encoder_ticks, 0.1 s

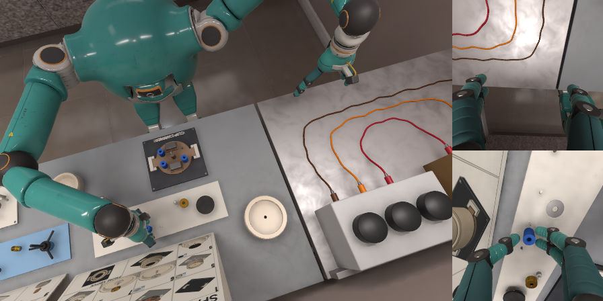R joints 116 51 -72 79 93 -94 -147, 599 -123 35, 0 0 -100, -94 -35 0, 24, tips 0 -21 145, 12 20 147, -12 20 146. L joints 57 134 -23 97 -51 93 -84, 387 483 207, 0 0 -100, 0 -100 0, 126, tips 0 75 145, 12 -74 147, -12 -74 147. Torso joints 342. Base. Camera 734 107 840, -35 8 -93, 29 96 -3
3372,2630,1229,2944,3111,980,381,24,0,-21,145,12,20,147,-12,20,146,2696,3572,1785,3157,1471,3101,1092,126,0,75,145,12,-74,147,-12,-74,147,342,0,0,2048

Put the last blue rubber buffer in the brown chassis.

3371,2630,1229,2943,3112,980,381,20,0,-17,145,12,16,147,-12,16,146,2695,3572,1785,3158,1470,3100,1093,126,0,75,145,12,-74,147,-12,-74,147,342,0,0,2048
